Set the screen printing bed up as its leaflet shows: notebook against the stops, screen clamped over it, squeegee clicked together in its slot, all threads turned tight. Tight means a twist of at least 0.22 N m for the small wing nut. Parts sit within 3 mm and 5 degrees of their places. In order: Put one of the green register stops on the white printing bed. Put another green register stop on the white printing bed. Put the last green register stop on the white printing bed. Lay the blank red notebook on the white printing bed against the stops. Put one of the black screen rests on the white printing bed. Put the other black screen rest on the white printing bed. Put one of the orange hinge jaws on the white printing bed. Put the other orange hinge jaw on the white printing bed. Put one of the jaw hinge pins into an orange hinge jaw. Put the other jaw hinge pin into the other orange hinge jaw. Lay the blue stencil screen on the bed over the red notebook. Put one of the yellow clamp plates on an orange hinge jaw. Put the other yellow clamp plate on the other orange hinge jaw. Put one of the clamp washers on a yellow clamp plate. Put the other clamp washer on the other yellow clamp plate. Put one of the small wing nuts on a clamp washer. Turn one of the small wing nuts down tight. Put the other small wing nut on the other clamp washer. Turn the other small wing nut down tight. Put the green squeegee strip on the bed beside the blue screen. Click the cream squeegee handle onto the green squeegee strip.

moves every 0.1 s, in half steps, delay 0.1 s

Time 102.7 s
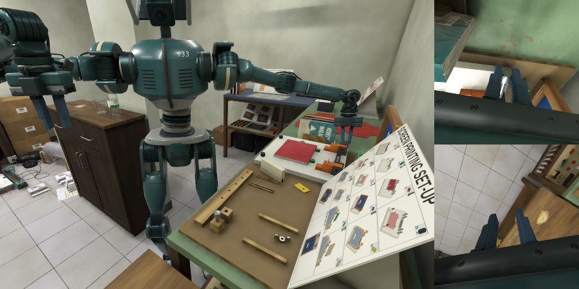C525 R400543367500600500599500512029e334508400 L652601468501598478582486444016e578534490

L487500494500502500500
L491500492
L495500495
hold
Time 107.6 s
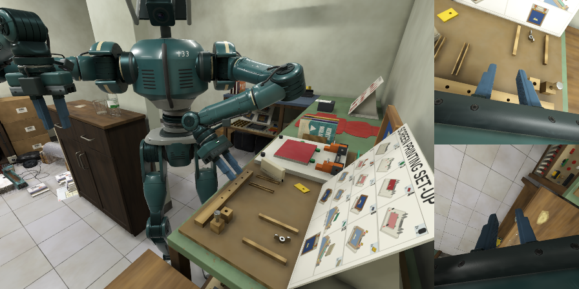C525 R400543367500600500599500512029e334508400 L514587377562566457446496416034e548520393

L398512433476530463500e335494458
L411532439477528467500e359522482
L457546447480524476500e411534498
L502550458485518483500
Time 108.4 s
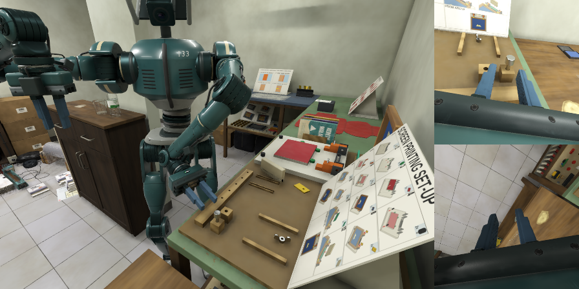C525 R400543367500600500599500512029e334508400 L493596357562528427424502436034e508526384

L511500484
L520500467
L526502460500500502500
L523502462
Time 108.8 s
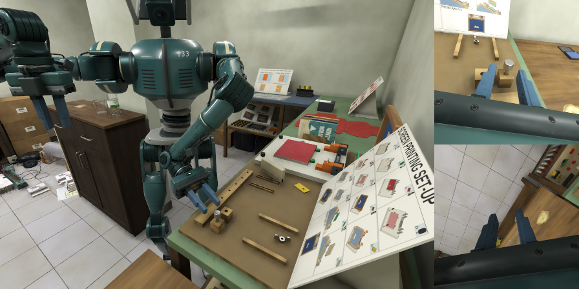C525 R400543367500600500599500512029e334508400 L495596353562528427424502436034e510525384

L520502469
L516504481
L508504491
hold
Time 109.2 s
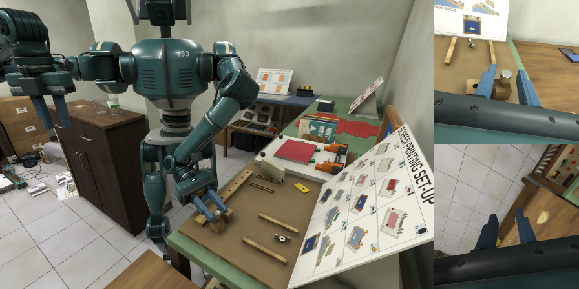C525 R400543367500600500599500512029e334508400 L499597347562528427424501436034e513523384

L500500500
L500500500500500500466
hold
hold
hold
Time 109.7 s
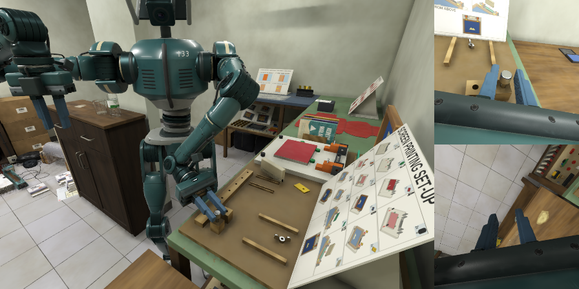C525 R400543367500600500599500512029e334508400 L500597347562528427424501436022e514523384

hold
hold
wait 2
L500488500
L500472500
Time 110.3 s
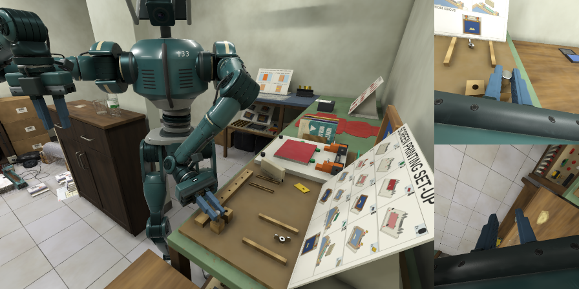C525 R400543367500600500599500512029e334508400 L500597347562528427424501436016e514523384

L500444500
L509426504504496503500
L545438522516486513500e564428508
L585464544528474525500e608432522
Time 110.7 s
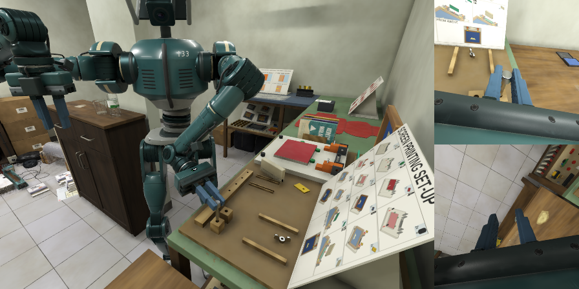C525 R400543367500600500599500512029e334508400 L500589347562529427424501436016e517515383

L608488556534466537500e639448542
L613506561535464541500e649462562
L612512563534462545500e650472582
L608510564532460549500e649480607
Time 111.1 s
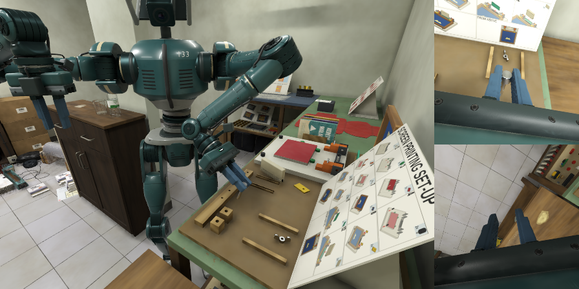C525 R400543367500600500599500512029e334508400 L521582358564560452440501420016e544503392

L606510564529458554500e641492629
L602510563526458558500e624506647
L595506560519460560500e603524659
L591504559515460562500e582546665
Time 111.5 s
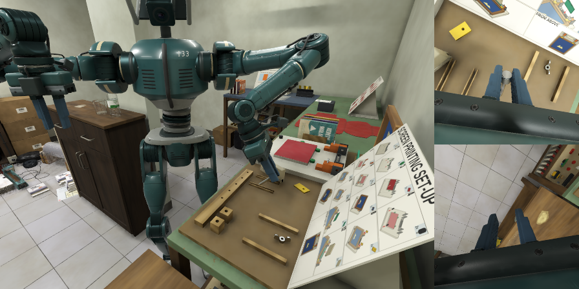C525 R400543367500600500599500512029e334508400 L544584372544589485466501406016e574501419

L591502559511458561500
L589502559509458563500
L585500558503460564500
L583496558497460558500
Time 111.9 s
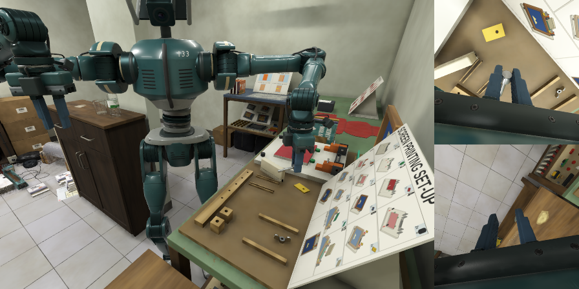C525 R400543367500600500599500512029e334508400 L564585385501600501496501400016e587510453

L590496561497458536500
L598498565497458514500
L601500569500458502500e484530576
L601500571502458498500e482528566
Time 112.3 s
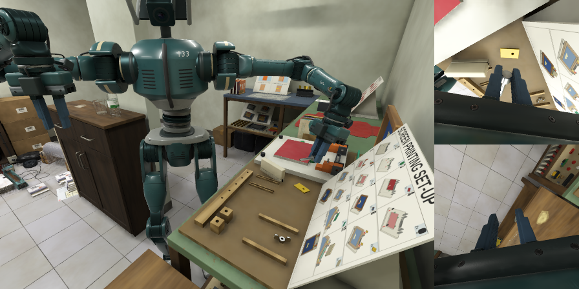C525 R400543367500600500599500512029e334508400 L583584399473596493527500404016e586517475

L603500572502458498500e482522556
L601502571500460498500e484518544
L603508572500460498500e486514534
L601516569500462498500e490512521
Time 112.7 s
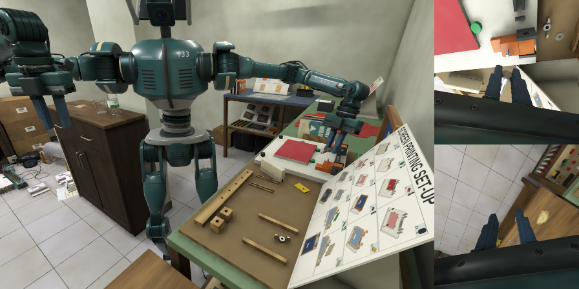C525 R400543367500600500599500512029e334508400 L605584415477596486556501417016e582523488

L587540559500464500500
L569566545500466500500
L530570512500472498500
L499560484500478498500
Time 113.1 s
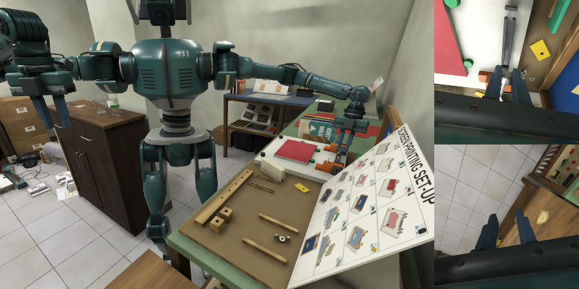C525 R400543367500600500599500512029e334508400 L623593428481596480576501435016e581524490

L489536480500488498500
L494512491
hold
hold
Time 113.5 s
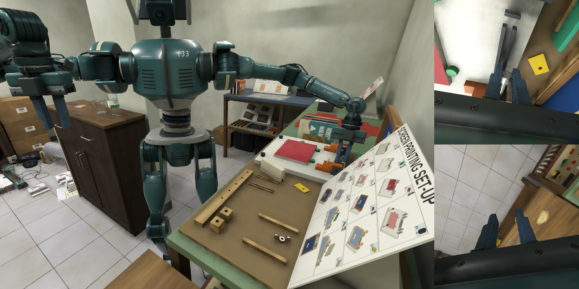C525 R400543367500600500599500512029e334508400 L623601426485596478582500443016e581524488

L494502499498500502500e500508502
L489506496e497510506
L492504497498502502500
hold
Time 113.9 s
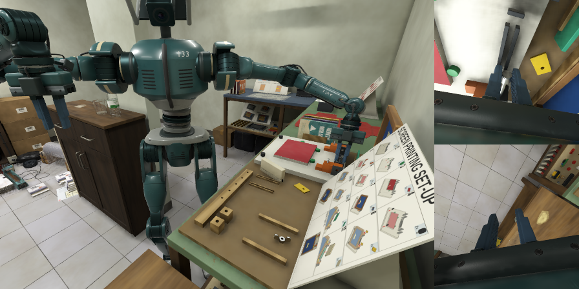C525 R400543367500600500599500512029e334508400 L622602426484596477582500443016e581525489

hold
L501502504
L504502509
L504502509
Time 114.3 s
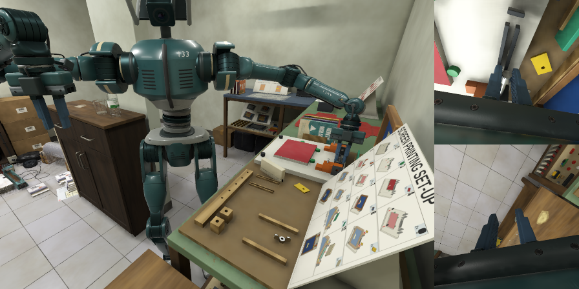C525 R400543367500600500599500512029e334508400 L622602426484596477582500442016e581525489

hold
hold
hold
L498500502500498500500
L496500499
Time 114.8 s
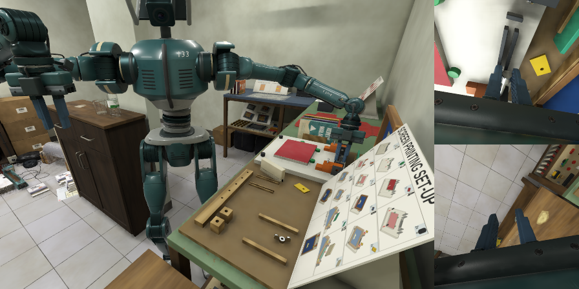C525 R400543367500600500599500512029e334508400 L623602427484596476582500442016e581526489

L494500497500500502500
L491500492
hold
hold
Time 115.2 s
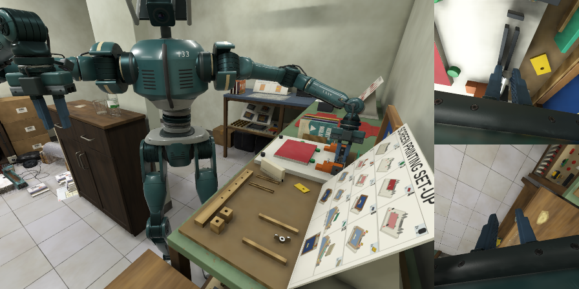C525 R400543367500600500599500512029e334508400 L622602426484596476582500443016e581526489

L498500502
L501500506
L501504506
L499508504
L496508499
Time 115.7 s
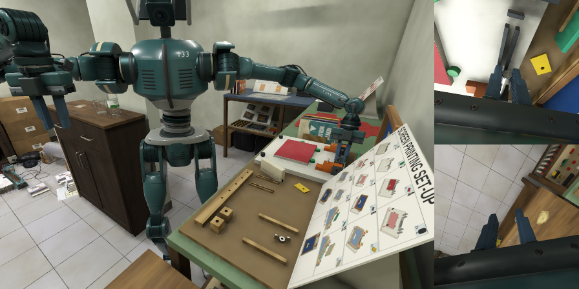C525 R400543367500600500599500512029e334508400 L622602426483596476582500443016e581526489

L494508497
hold
hold
L496508499
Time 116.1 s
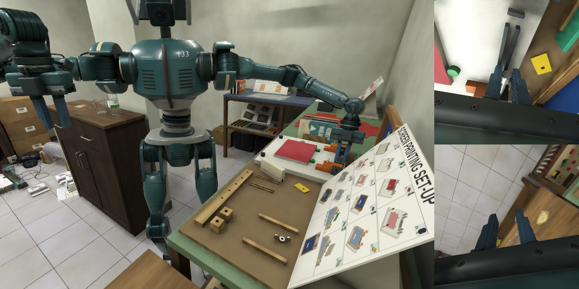C525 R400543367500600500599500512029e334508400 L622602426484596476582500443016e581525489

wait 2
L498508502
L501506506
L501502506
L501498504
L496496499
L493496495
